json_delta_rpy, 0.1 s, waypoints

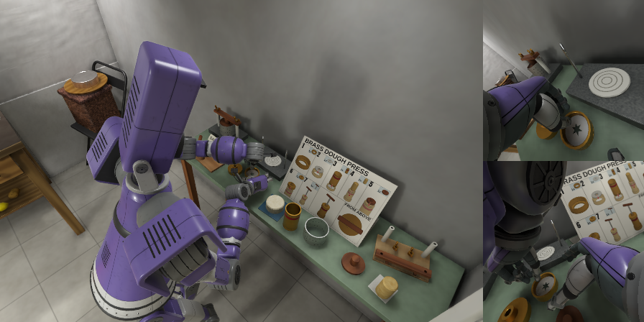R 486 150 917, 32 71 -63, 91 -41 0, 90, tips 15 -6 124, 24 99 125, 6 100 125, -10 40 66. L 524 238 901, 1 4 -100, -35 -94 -4, 14, tips 15 -33 124, 24 -61 126, 7 -61 125, -10 -40 66. Base. Camera -5 -516 1854, 38 60 -71, 84 -54 -1

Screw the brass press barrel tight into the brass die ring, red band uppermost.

{"right": {"position": {"x": -0.8, "y": -0.5, "z": -0.9}, "rotation": {"roll": -0.4, "pitch": 0.3, "yaw": 0.0}, "thumb": {"thumb_x": 0.0, "thumb_y": 0.5, "thumb_z": -0.2}, "middle": {"middle_x": -0.1, "middle_y": -0.4, "middle_z": 0.5}, "ring": {"ring_x": 0.0, "ring_y": 0.0, "ring_z": -0.6}}, "left": {"position": {"x": -0.4, "y": -0.7, "z": 6.6}, "rotation": {"roll": -0.4, "pitch": 0.0, "yaw": 0.0}, "thumb": {"thumb_x": -0.1, "thumb_y": -0.3, "thumb_z": -0.1}, "index": {"index_x": 0.9, "index_y": -0.4, "index_z": 0.0}, "middle": {"middle_x": 0.1, "middle_y": 0.0, "middle_z": 0.4}, "ring": {"ring_x": 0.0, "ring_y": -0.4, "ring_z": -0.2}}, "base": {"forward": 0.1, "left": 0.1, "turn_left": 0.0}}
